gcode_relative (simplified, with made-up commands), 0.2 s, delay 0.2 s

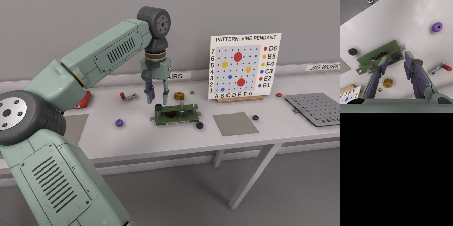R 719 40 100, 0 0 -100, 32 95 0, 42. Camera 240 -1 444, 76 0 -66, -1 -100 0

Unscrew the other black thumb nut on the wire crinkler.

G91 G1 X0.1 Y0.0 Z-10.0 A0.0 B0.0 C-1.5 S42.0
